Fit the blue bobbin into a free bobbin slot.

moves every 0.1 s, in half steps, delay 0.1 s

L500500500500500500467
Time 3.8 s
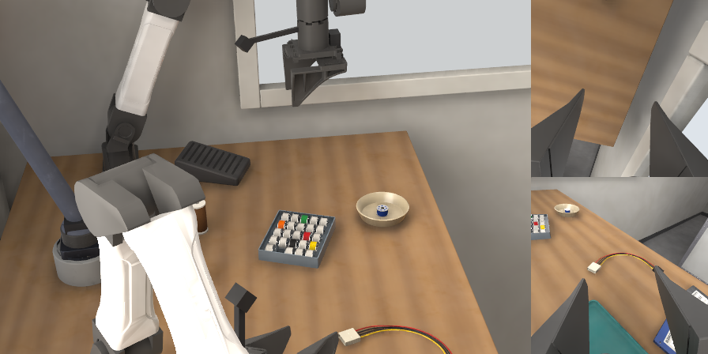C531 R505683459568523569572462442075 L503687628500600499485501599075

L514498476499506492500
L535496441497512479500
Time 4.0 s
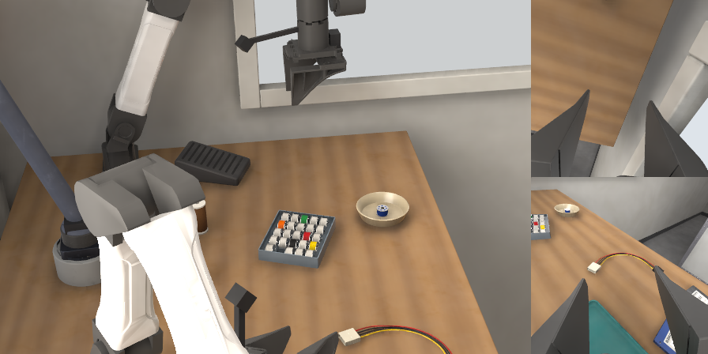C531 R505683459568523569572462442075 L504687626502600499486501599043

L553494413497518469500
L559492401497520464500
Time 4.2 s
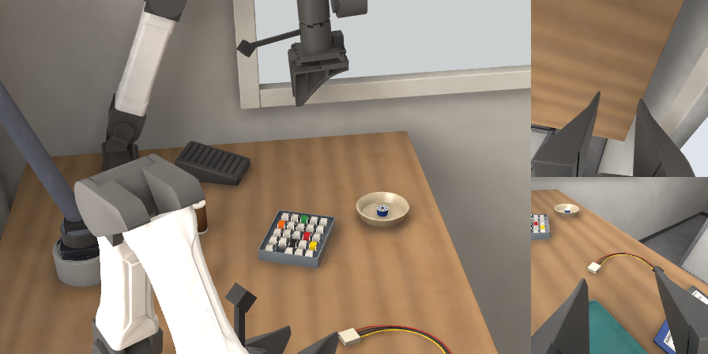C531 R505683459568523570572462442075 L508686619511599498492503600042

L563496395494522463500
L562504389494522463500
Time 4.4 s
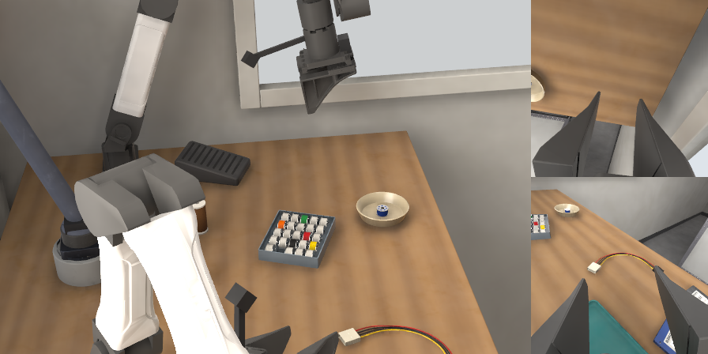C531 R505683459568523569572462442075 L514686609522597496500504600042

L563512391494522463500
L563518395494522463500
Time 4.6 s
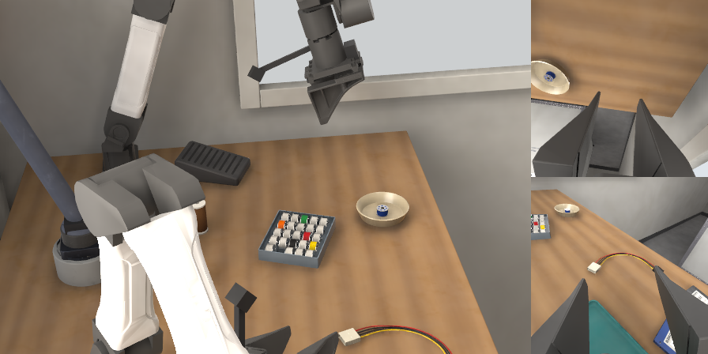C531 R505683459568523569572462442075 L520687599533594492508505600042

L562522398494522463500
L559526397497520464500
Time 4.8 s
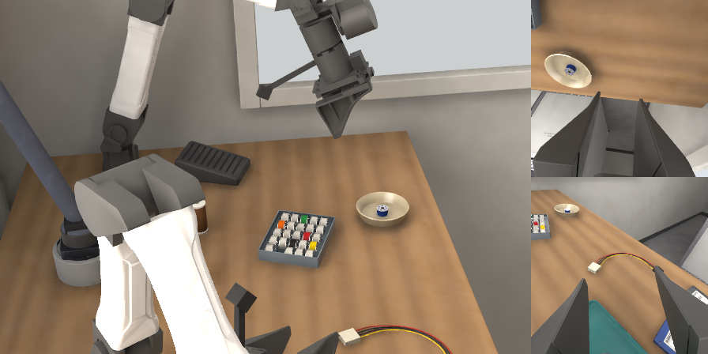C531 R505683459568523569572462442075 L526689590543589488516506599042

L558532400497520464500
L557542407495520465500
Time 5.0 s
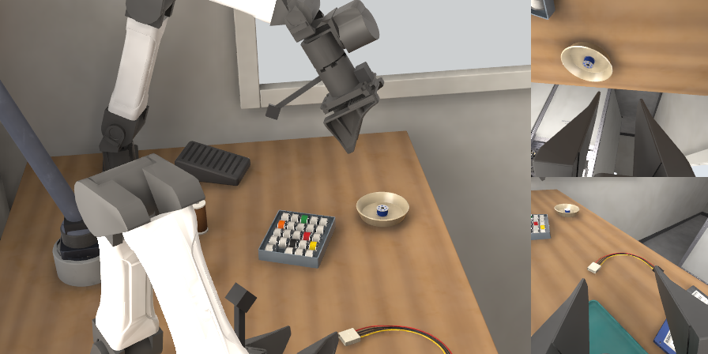C531 R505683459568523569572462442075 L531692580553583484523505597042

L547550420495522465500
L536554438497522464500
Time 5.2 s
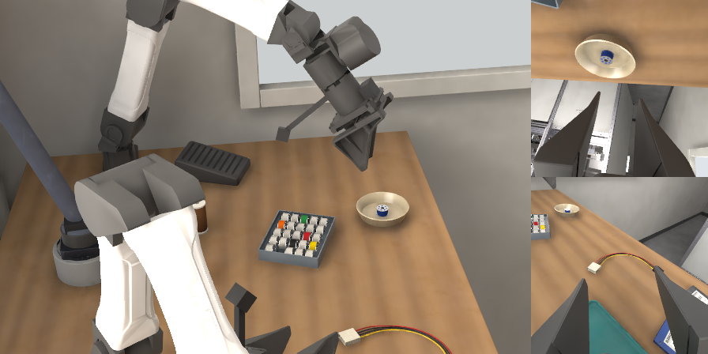C531 R505683459568523569572462442075 L536696572561576478530504595042

L520544462499516472500
L510524483500508485500
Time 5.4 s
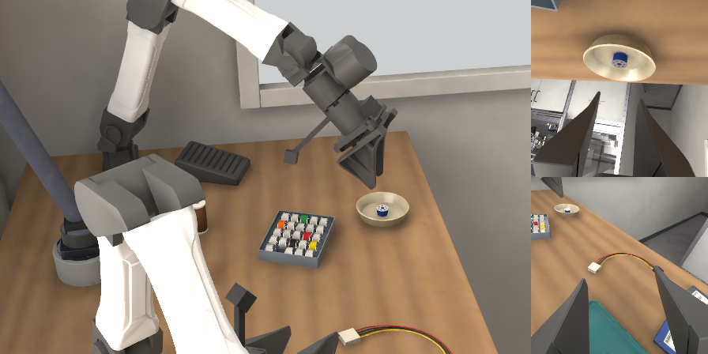C531 R505683459568523569572462442075 L538701567566570473536501593042

hold
hold
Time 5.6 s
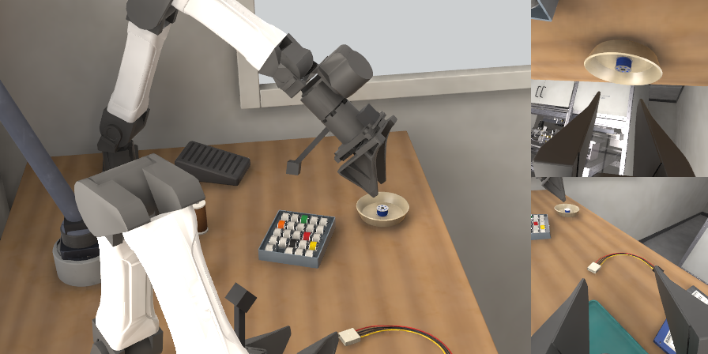C531 R505683459568523569572462442075 L539702567568568473537501593042

L503506501502502499491
L506524499
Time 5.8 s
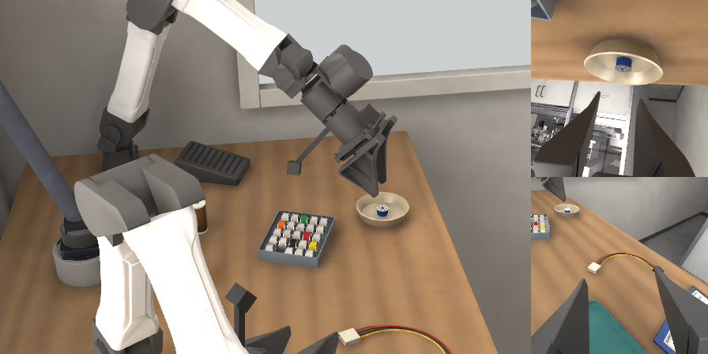C531 R505683459568523569572462442075 L539702567568568473537501593034

L512542497
L510546498
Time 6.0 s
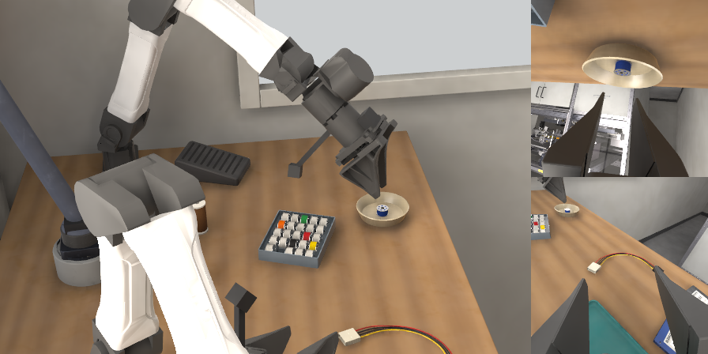C531 R505683459568523569572462442075 L539705567568568473537500593033

L505536498
L504530498
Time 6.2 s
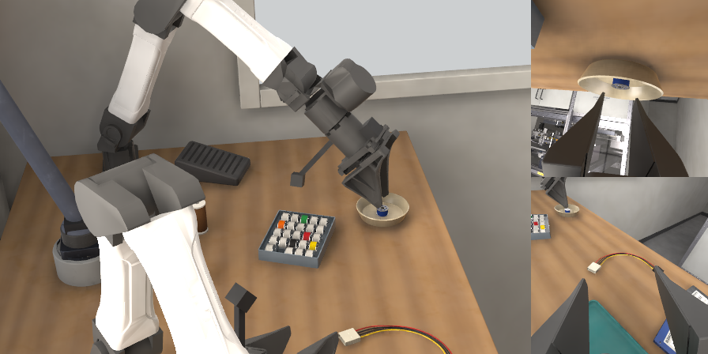C531 R505683459568523569572462442075 L540709566568568473537500593033

L502526499
L502520499
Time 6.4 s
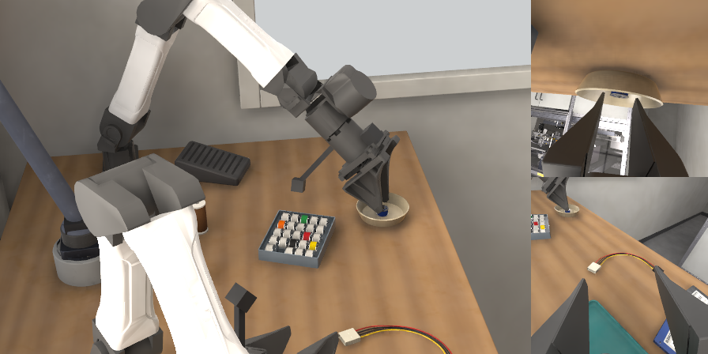C531 R505683459568523569572462442075 L540711566568568473537500593033

hold
hold
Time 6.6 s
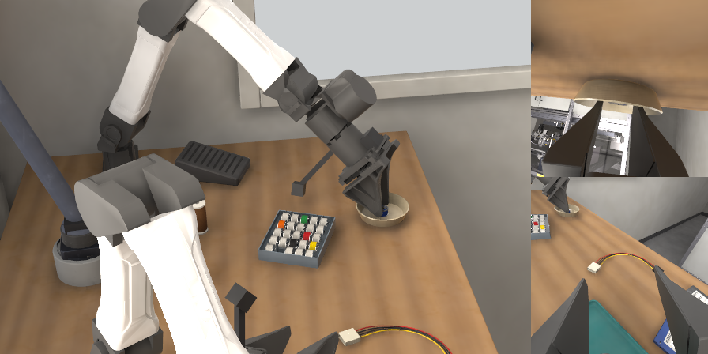C531 R505683459568523569572462442075 L540712566568568473537500593033

hold
L500502500500500500484
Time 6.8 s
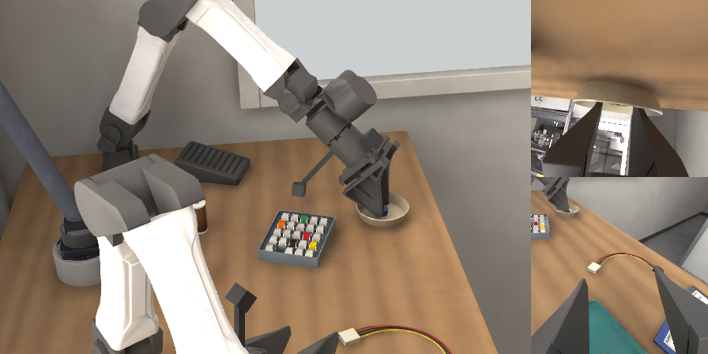C531 R505683459568523569572462442075 L540712566568568473537500593032

hold
hold
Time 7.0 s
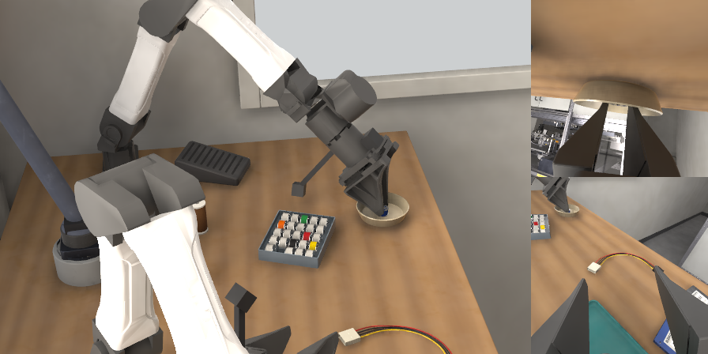C531 R505683459568523569572462442075 L540712566568568472537500593020

hold
hold
L502502499500500500497
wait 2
L491470500500494511500
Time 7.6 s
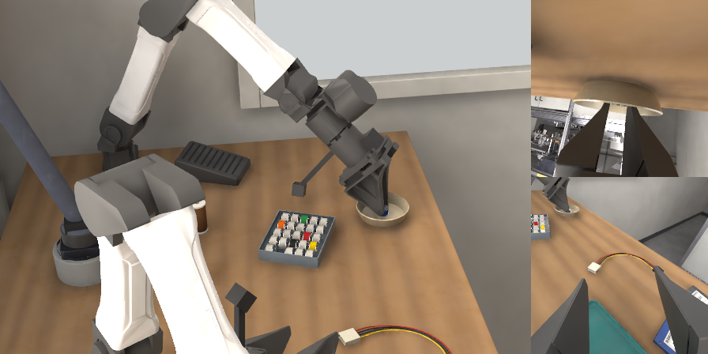C531 R505683459568523569572462442075 L540712566568568473537500593020

L481442497499488522500
L467442499496482530500
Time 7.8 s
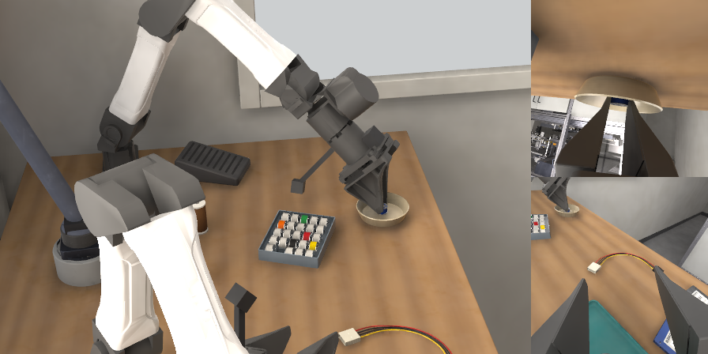C531 R505683459568523569572462442075 L539708566564573475534503594020

L456462500496480535500
L447480504497478537500
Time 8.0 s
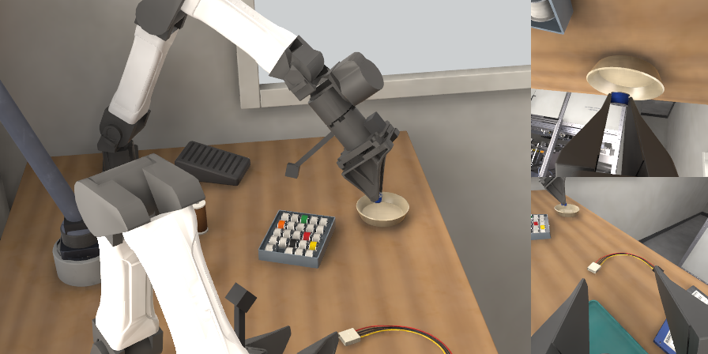C531 R505683459568523569572462442075 L535704566557579477528508596020

L443486504497478537500
L441492505497478538500
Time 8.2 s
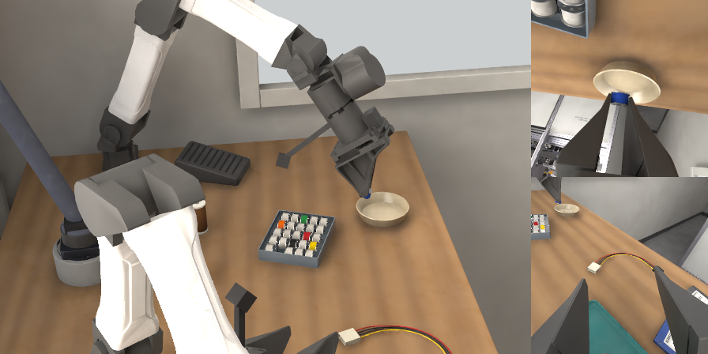C531 R505683459568523569572462442075 L530703566549585480520511597020

L441494505497480538500
L441494505497480537500
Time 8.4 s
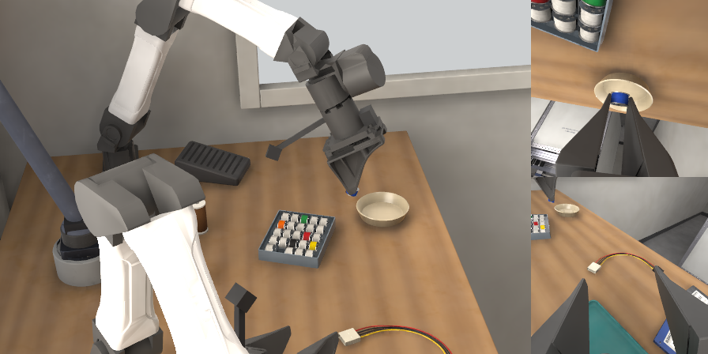C531 R505683459568523569572462442075 L524702567539590482512514598020

L439496505495480537500
L439498505495478537500
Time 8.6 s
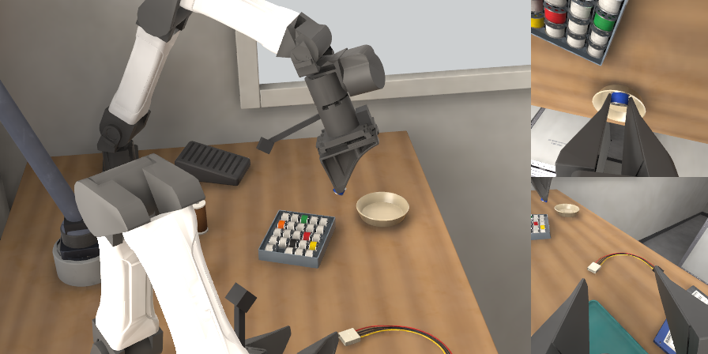C531 R505683459568523569572462442075 L519701567530594483504516599020

L438498504496478539500
L439500501497478538500
